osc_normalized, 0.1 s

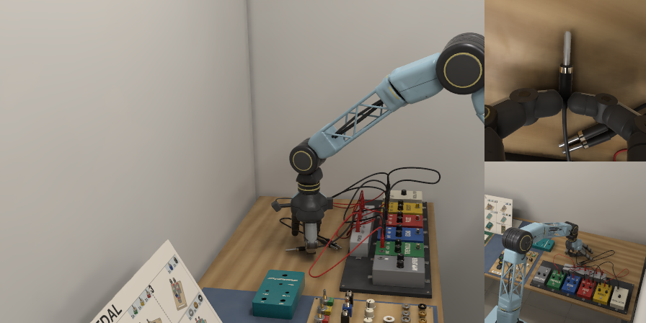R 757 -20 13, 4 -8 -100, 41 -91 9, 4, tips 0 -15 158, 30 104 172, 0 13 160, -30 104 173. Base. Camera 241 1500 722, 41 -87 -27, -91 -41 -5

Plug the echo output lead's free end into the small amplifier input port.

[-0.001, -0.001, 0.044, 0.000, 0.000, 0.000, 1.00, 0.000, 0.000, 0.000, 0.000, -0.006, 0.001, 0.000, 0.000, 0.000, 0.000, 0.000, 0.000, 0.000, 0.000, 0.000]
